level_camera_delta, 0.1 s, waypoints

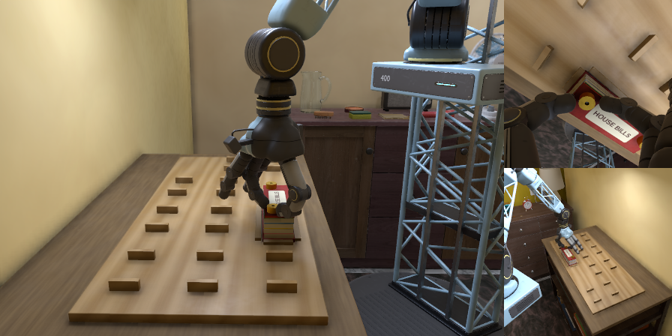R 37 297 730, 0 100 1, -60 0 80, 31, tips 0 -29 157, 30 116 164, 0 26 160, -30 116 164. Base. Camera 367, 0 28 96, 100 0 0

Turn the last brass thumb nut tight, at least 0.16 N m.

R500500500500432499499t500501500i500509493m500500500r500507494 B500500500
